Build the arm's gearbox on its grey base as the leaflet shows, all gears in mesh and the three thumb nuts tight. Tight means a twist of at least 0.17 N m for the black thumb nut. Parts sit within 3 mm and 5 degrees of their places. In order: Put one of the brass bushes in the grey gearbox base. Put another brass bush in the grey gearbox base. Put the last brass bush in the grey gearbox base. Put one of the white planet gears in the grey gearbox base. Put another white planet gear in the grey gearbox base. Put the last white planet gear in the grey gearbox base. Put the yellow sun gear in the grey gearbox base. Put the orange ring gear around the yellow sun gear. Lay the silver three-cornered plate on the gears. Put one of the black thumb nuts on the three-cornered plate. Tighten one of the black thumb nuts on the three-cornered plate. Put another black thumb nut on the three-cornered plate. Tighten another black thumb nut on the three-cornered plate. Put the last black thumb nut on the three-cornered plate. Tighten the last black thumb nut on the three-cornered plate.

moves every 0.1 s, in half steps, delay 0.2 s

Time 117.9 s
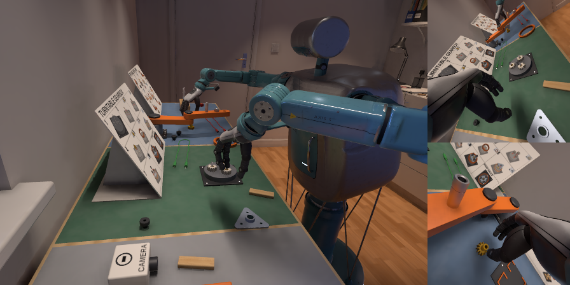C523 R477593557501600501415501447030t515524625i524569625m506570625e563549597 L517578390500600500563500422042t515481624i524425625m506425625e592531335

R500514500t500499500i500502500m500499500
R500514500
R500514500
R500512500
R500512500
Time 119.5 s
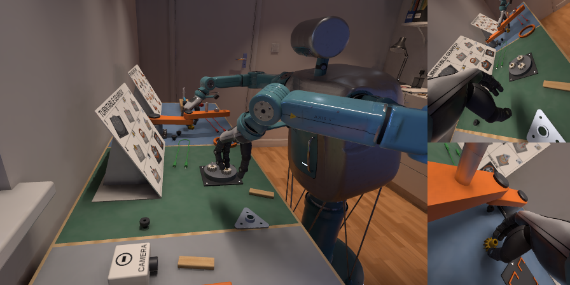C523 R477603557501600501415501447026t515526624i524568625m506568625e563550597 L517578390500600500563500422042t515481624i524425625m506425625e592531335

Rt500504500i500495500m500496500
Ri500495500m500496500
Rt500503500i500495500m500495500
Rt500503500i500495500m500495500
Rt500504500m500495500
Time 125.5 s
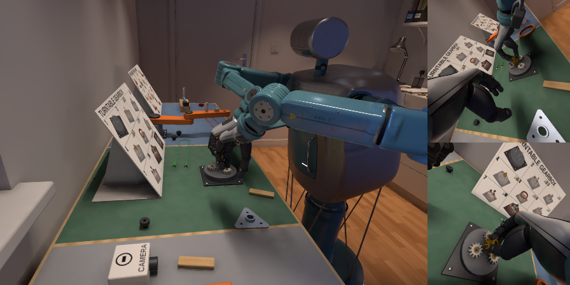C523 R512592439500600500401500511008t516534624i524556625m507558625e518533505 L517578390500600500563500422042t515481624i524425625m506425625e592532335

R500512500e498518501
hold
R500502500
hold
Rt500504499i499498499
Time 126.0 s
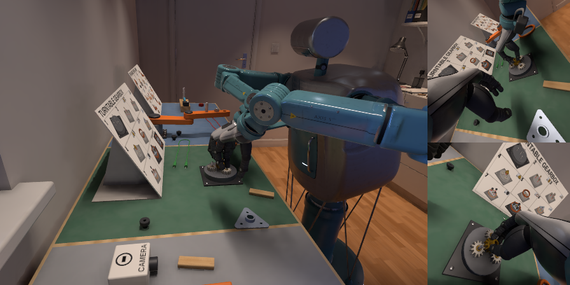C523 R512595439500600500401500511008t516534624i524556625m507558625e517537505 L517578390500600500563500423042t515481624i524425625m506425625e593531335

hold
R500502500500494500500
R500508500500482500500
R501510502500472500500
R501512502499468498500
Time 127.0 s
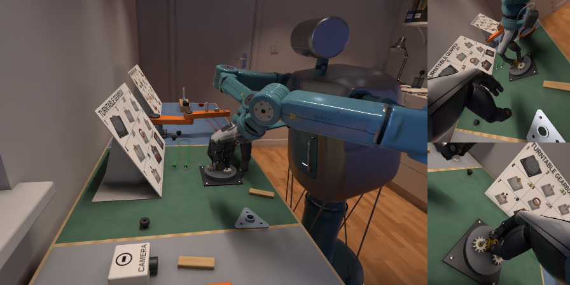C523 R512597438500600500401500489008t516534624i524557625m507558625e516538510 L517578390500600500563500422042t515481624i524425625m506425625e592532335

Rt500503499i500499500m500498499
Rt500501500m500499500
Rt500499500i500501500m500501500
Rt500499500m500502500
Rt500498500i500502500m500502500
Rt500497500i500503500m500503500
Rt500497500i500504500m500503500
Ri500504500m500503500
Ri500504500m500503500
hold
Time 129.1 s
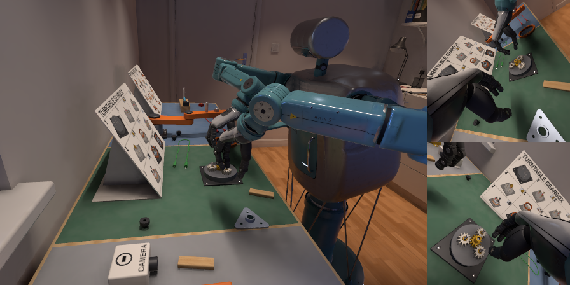C523 R512586449500600500402500478020t515529624i524564625m507565626e515531524 L517578390500600500563500422042t515481624i524425625m506425625e593532335

R497504614502472499500
R498504616500472500500
R498504616500472500500e585520645
R498504616502474499500e602520638
R497508614502476499500e613524616
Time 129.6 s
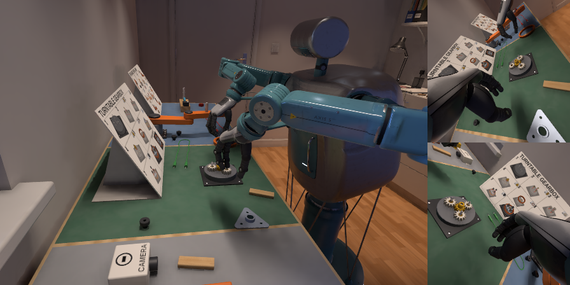C523 R511585479500600500411500455020t515529624i524564625m507565626e524534563 L517578390500600500563500422042t515481624i524425625m506425625e593532335

R497512605500482500500
R498510567500490500500
R500506525
hold
hold
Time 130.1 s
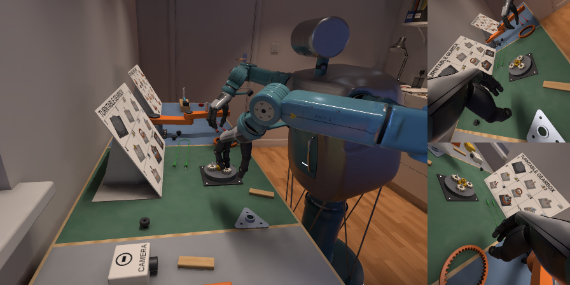C523 R511587505500600499421499439020t515529624i524564625m507565626e550540591 L517578390500600500563500422042t515481624i524425625m506425625e593531335

hold
R498530497t500497500i500503500m500502500
R496560493500502500500
R499570494
R500560496
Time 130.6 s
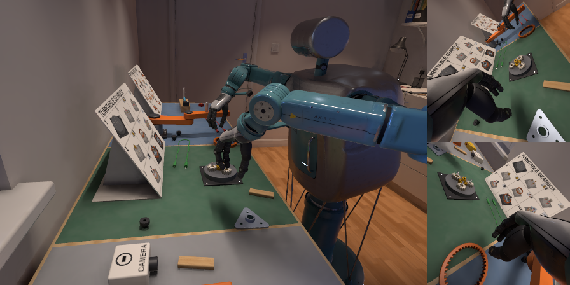C523 R511589505500600500421500439021t515529624i524565625m507565626e550541591 L517578390500600500563500422042t515481624i524425625m506425625e592531335

R499550498
R500540500
R500530500
R500522500
hold
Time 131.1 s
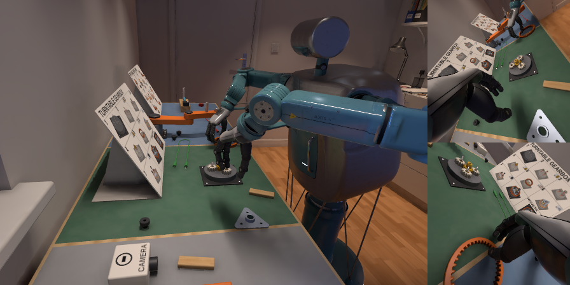C523 R510604504500600500420500440026t515526624i524567625m507567626e548546590 L517578390500600500563500422042t515481624i524425625m506425625e592531335

hold
R500500500
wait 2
Rt500505500i500495500m500494500
hold
Ri500495500m500494500
Rt500504500i500495500m500494500
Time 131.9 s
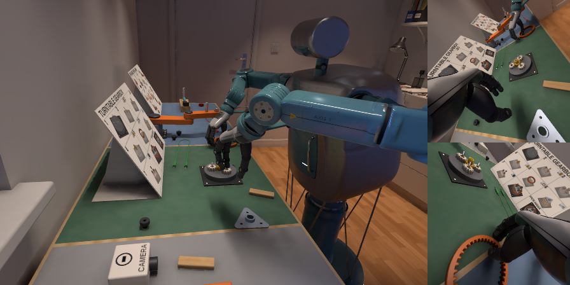C523 R510607504500600500420500440024t515527624i524566625m507566626e547548589 L517578390500600500563500422042t515481624i524425625m506425625e592531335

Ri500495500m500494500
Rt500503501i500495500m500494500
Rt500504500i500494500m500494499
Rt500499500i500494500m500499499
hold
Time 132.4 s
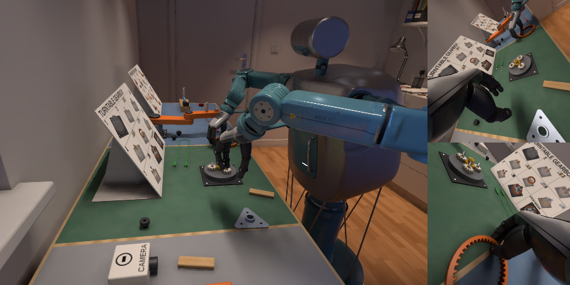C523 R510607504500600500420500440009t515533624i524558626m507556626e547548589 L517578390500600500563500422042t515481624i524425625m506425625e592531335

Rt501511497i498496498m499495498
Rt502522493i498494496m499490496
Ri498494497
R500494500t502519494
R500486500
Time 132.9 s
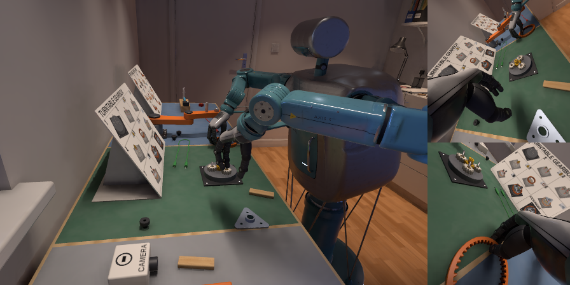C523 R510607504500600500420500440005t515534624i524555625m507554625e547548589 L517578390500600500563500422042t515481624i524425625m506425625e592531335

R500466500i498492497m498490495
R500442500t501519493e502472499
R499428482502498499500
R497430454502494499500t501520493
R495440425500488500500t502521492i498491496m500489494
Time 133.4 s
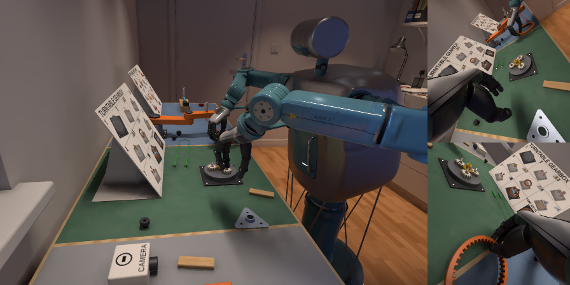C523 R510600504500600500420500440005t515535625i524555625m506554625e548545590 L517578390501600500563500422042t515481624i524425625m506425625e592532335

R494450407500484500500t502523491i498490496m500488494
R495464397499480498500t502524491e424468417
R494480391499478498500e428476407
R494490391500478500500e436482405
R496492390498480501500e445488400
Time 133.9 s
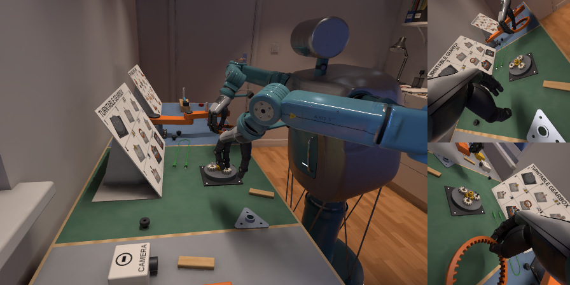C523 R509586485500600500428501431004t515535625i524554625m508554625e532536575 L517578390501600500563500422042t515481624i524425625m506425625e592532335

R496490390498480501500e454488402
R495490388498478501500
R493496389498478501500m497487493
R494508391498480501500
R495518393498482501500
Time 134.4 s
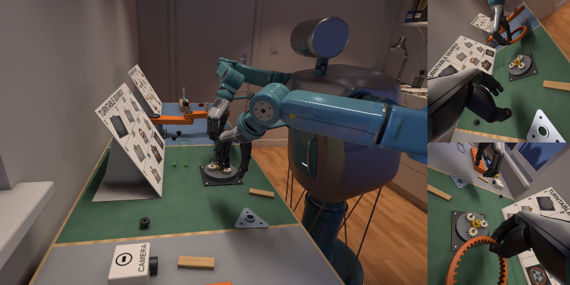C523 R508583456500600501442501418004t515535625i524554625m508554626e518533549 L517578390500600500563500422042t515481624i524425625m506425625e592532335

R494528395500482500500e490516400
R494526419498486501500
R496514461
R498504492
hold
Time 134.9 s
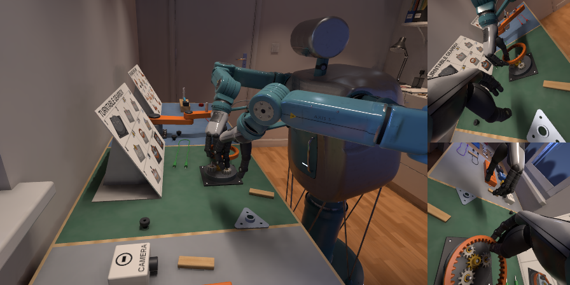C523 R507588429501600501456501410004t515535625i524555625m504553625e514536524 L517578390501600500563500422042t515481624i524425625m506425625e592531335

hold
R496514500503504496500
R491528500506508494500
R491534500506508494500
R494530501504506495500
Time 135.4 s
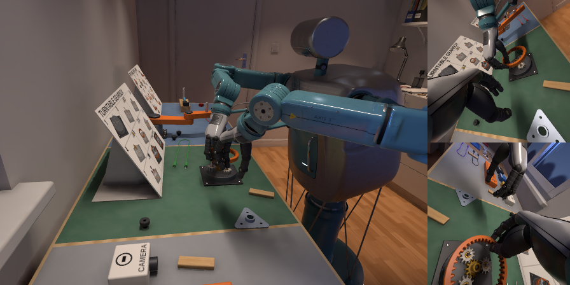C523 R507589428501600500456501410004t515535625i524555625m504553625e514537522 L517578390500600500563500422042t515481624i524425625m506425625e592531335

R497522499t501524490
R499516498
R500510500
hold
hold
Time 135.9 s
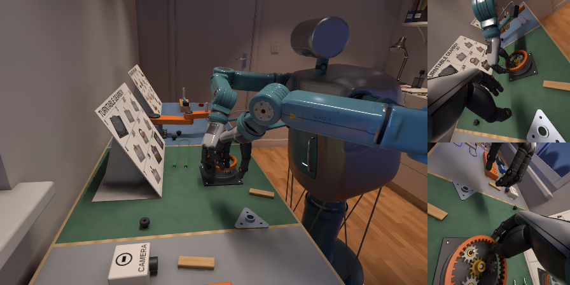C523 R506596428505600504452505412004t515535624i524555625m504553625e514541520 L517578390500600500563500422042t515481624i524425625m506425625e592531335

hold
R500502500498502501500
R502506499499504503500
R503510501
R500510500
R498512501t500523491i497489496m501487493
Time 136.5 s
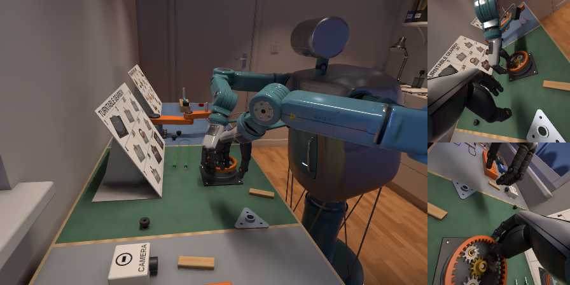C523 R506597428504600503451504413004t514535624i524555625m504553625e514541521 L517578390500600500563500422042t515481624i524425625m506425625e592531335

R500512500
R500512500
R500512500
R500508500
hold
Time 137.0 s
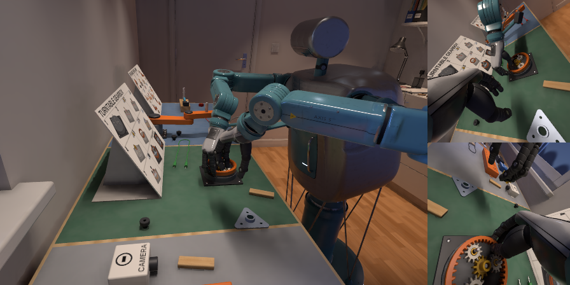C523 R506600428503600503451504413004t514535624i524554625m506554625e514543520 L517578390500600500563500422042t515481624i524425625m506425625e592531335

hold
Lt500501500i500499500m500501500
Lt499507501i498491501m499509497
Lt500518501i496483501m499525480
Lt500524500i495476500m500530459
Lt500522498i494480497m500521459
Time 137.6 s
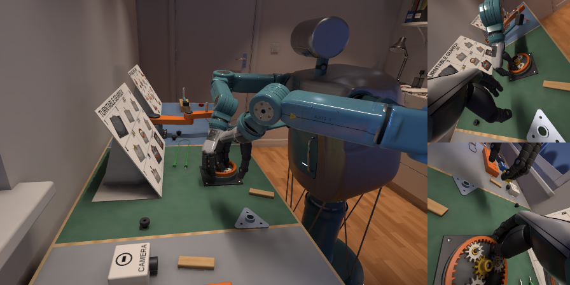C523 R506601428503600503450504413004t514535625i524554625m506553625e514544520 L517578390500600500563500422046t515485625i523419626m506431623e592531335

Lt500515497i495488497m501507475
Lt500507498m501502491
Lm501500495
Lm500499496
Lm500499497
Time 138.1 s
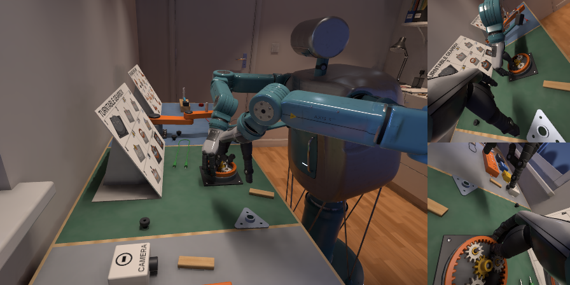C523 R506601428503600503450504413004t514535625i524554625m506553625e514544520 L517578390500600500563500422070t515512623i515395624m506458578e592531335

hold
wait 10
Rt500522491m499488493 L503504496t500498501i500501500
Rt500511497i499495498m500494497 L523526480500502500500t500489502i500506502
Rt501500500i500501500m501500500 L546550463500506500500t500485501i500511501
Rt500499500m501501500 L556564453501508502500t500487499i500515499
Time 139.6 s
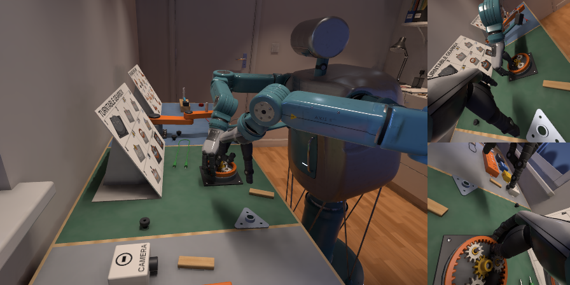C523 R506601428503600503450504413004t514534625i524554625m505553625e514544520 L518579390500600500563500422070t515511623i515396624m506457575e593532335

R500498500t500499500i500502500m500502500 L554560456501508502500t500491494i500511496
R500484500t500499500i500502500m499502500e499484503 L534538474500506500500t500490488i500510489
R501464502t500498500i500503500m499503500e500474504 L513514490t501489484i501511484
R499442510t500496499i500506500m500507500e501466511 Lt501490488i501511487
R498430522498500501500t500499499e503460526 Li501508493
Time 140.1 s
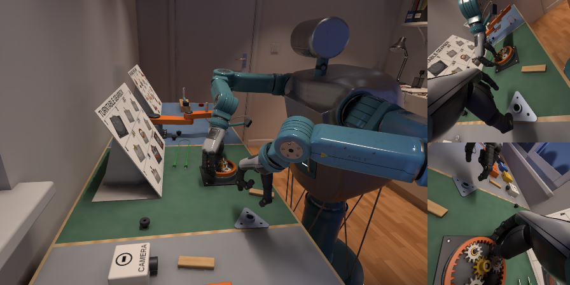C523 R506599428503600503451504413010t514532625i524557625m506556625e514543520 L529591381499600501558501419038t515490616i515417618m506457575e607542332

R496438555t501500500 Li500503498
R491456590 Lt500496499i500503500
R488474610500500500500 Lt500497499i500502499m500500499
R490484613t500501500e520496610 Lt500499499i500501500
R491490615500500500500e530498611 Li500501500
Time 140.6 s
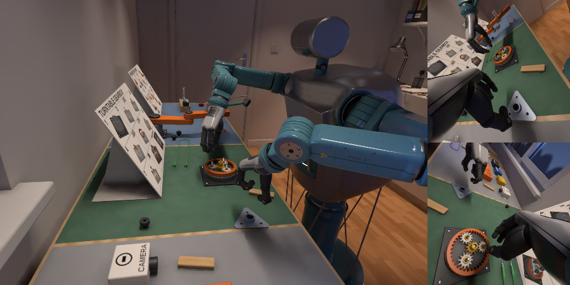C523 R504585442502600502450503413017t515530625i524562625m506563625e515535532 L529592381500600500558500419024t516481607i516427608m506457575e607541332

R490492618500500500500e540502613 Lt500498499i500503499m500500498
R490492618e548506606 Lt500501500i500501500m500500501
R489492616500500500500e555508600 Lt500498500i500502500m499500500
R489492616 Lt500500501i499498501m500500501
R489492616500500500500 Li500498500
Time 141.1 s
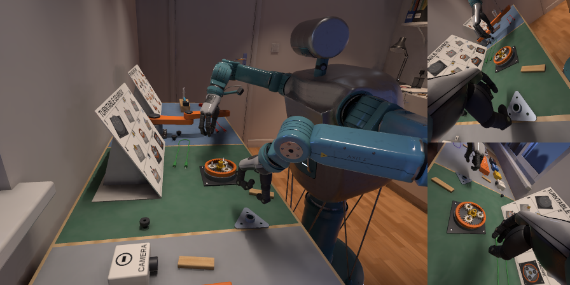C523 R501582472501600501450501413017t515531625i524562625m506563625e523535562 L529591381500600500558501419021t516479606i517429607m506457574e607542332

R491492615 Li500498500
R490490613501500502500
R490490613
R490490609
R493494570
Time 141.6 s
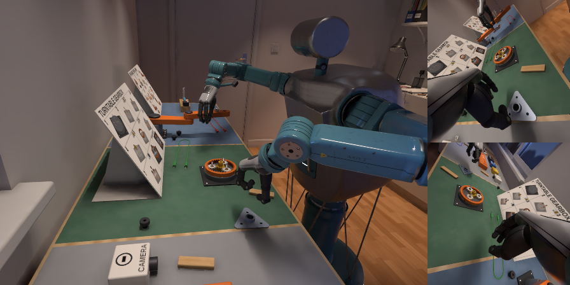C523 R498579502500600500450500413017t515531625i524562625m506563625e541539585 L529591381500600500558501419022t516479607i517427607m506457574e607541332

hold
hold
R499500498500500500500
hold
hold
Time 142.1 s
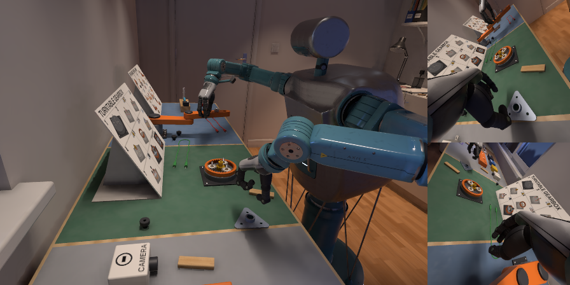C523 R497578514500600500450500413017t515531625i524562625m506563625e551541591 L529592380500600500558500419022t516479607i517427607m506457574e607541332

L503530498
L505560497500502500500
L505570497
L503562498
L502550499
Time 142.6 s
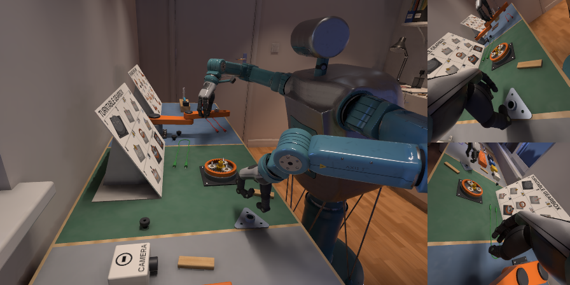C523 R497578514500600500450500413017t515531625i524562625m506563625e551541591 L530599380500600500558500418022t516479607i517427607m506457574e607542332

L500540500
L500530500
L500522500
L500512500
hold
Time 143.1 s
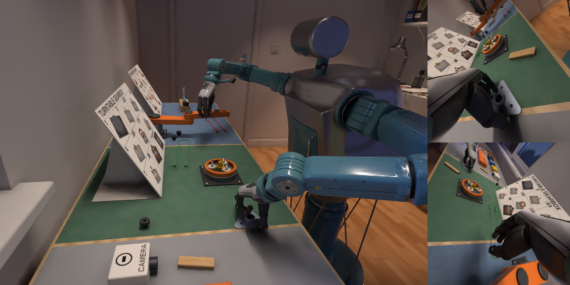C523 R497578514500600500450500413017t515531625i524562625m506563625e551541591 L530611380500600500558500418022t516479607i517427607m506457574e606544332

hold
L500504500499502498500t501495500i500504501
hold
Li500504501
Li500504501
Lt500498500i500504501
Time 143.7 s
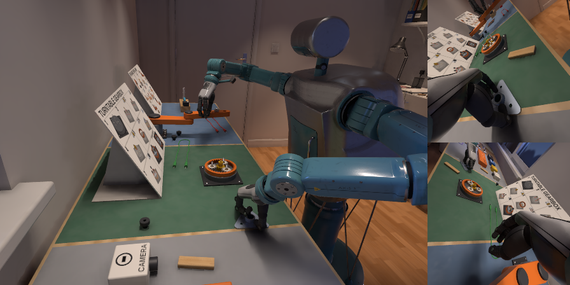C523 R497578514500600500450500413017t515531625i524562625m506563625e551541591 L530611380500600500557500418017t517476606i517430607m506457574e605544332

Lt500501500i500500501
Lt500500499i500501499
Lt500498499i500503499m500500497
Lt500493498i501507498
L502502499m500500497
L502496499t501494499i501506499m500500497
